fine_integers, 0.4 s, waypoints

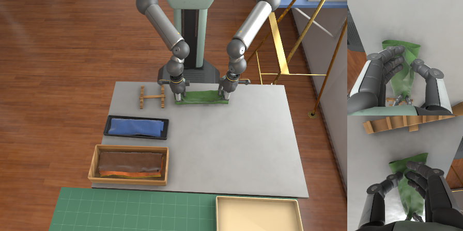R 657 -28 813, -7 7 -100, -100 -1 7, 7, tips 0 -14 145, 23 12 147, 0 11 146, -23 12 146. L 641 199 815, -5 -11 -99, 100 2 -5, 6, tips 0 15 145, 23 -10 146, 0 -9 145, -23 -10 146. Base. Camera 1451 35 1870, -54 -7 -84, -7 100 -4
65696,-2791,81318,-22315,22047,1537,748,0,-1402,14488,2303,1158,14679,0,1116,14633,-2303,1169,14630,64054,19891,81516,21641,22131,-1807,620,0,1479,14496,2303,-1021,14620,0,-911,14475,-2303,-1025,14623,0,0,0

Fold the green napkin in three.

66680,-2709,81443,-22193,21888,836,1740,0,-1857,14491,2303,1647,14654,0,1664,14638,-2303,1686,14634,65065,19876,81649,21557,22011,-1044,1711,0,1751,14498,2303,-1594,14672,0,-1566,14675,-2303,-1598,14676,19,-13,0
